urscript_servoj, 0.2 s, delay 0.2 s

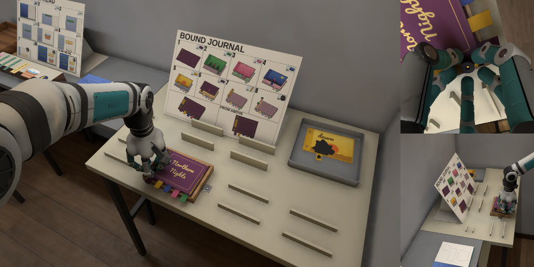R joints -38 37 88 0 55 -87, 531 375 53, 0 0 -100, -58 81 0, 28, tips 0 -22 146, 21 -7 146, 13 18 147, -13 18 147, -21 -7 147. Torso joints 579. Base. Camera 346 -121 703, 41 56 -72, 78 -62 -3
servoj([-0.6715, 0.6474, 1.5293, 0.0001, 0.9594, -1.5188])
rq_move(210)
set_thumb([0.000, -0.022, 0.146])
set_index([0.021, -0.007, 0.146])
set_middle([0.013, 0.018, 0.147])
set_ring([-0.013, 0.018, 0.147])
set_little([-0.021, -0.007, 0.147])
set_torso([0.579])
set_base([0.000, 0.000, 0.0000])

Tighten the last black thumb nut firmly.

servoj([-0.6739, 0.6479, 1.5305, -0.0077, 0.9592, -2.3560])
rq_move(227)
set_thumb([0.000, -0.017, 0.146])
set_index([0.014, -0.004, 0.146])
set_middle([0.010, 0.014, 0.147])
set_ring([-0.010, 0.013, 0.147])
set_little([-0.016, -0.005, 0.147])
set_base([0.000, 0.000, -0.0003])
